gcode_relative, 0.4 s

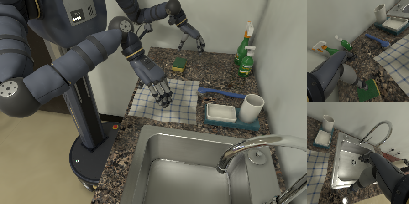R 507 -64 1138, 0 0 -100, 100 0 0, 96, tips 15 -12 123, 21 106 124, 4 106 125, -13 107 122, -28 104 102. L 401 386 1049, 3 -4 -100, -94 -33 -1, 95, tips 15 8 124, 22 -102 125, 4 -101 125, -13 -102 121, -28 -101 104. Base. Camera 806 -469 1589, -43 57 -70, 80 60 0

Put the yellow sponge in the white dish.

T2 G91 G1 X-56.7 Y22.5 Z-59.5 A2.0 B1.1 C-1.1 S94.5
